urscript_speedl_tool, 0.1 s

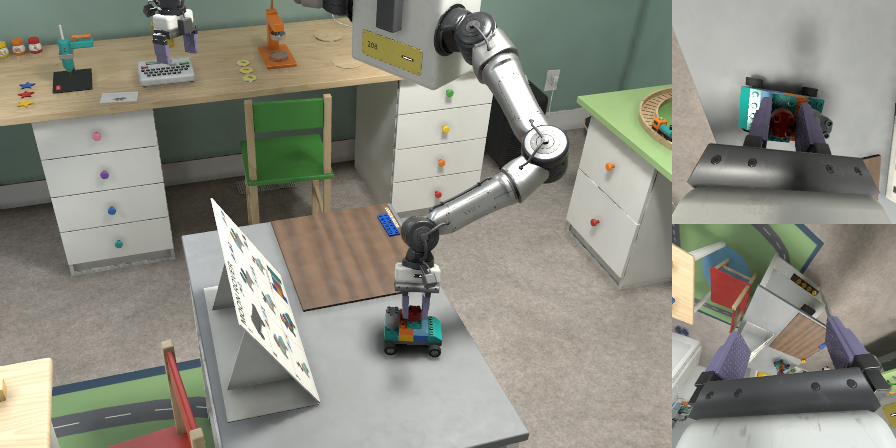R -396 769 1777, 3 99 -11, 52 8 85, 94. L 187 1107 1184, -3 89 -46, -100 0 6, 30. Base. Camera 1206, 1 59 81, 100 -1 0

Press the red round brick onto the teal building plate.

speedl(in_tool([0.000, 0.000, 0.000, 0.00, 0.00, 0.00]), a=5) # right
rq_move(0) # right
speedl(in_tool([0.030, 0.000, -0.029, 0.05, 0.02, -0.04]), a=5) # left
rq_move(255) # left
set_base([0.000, 0.000, 0.00])
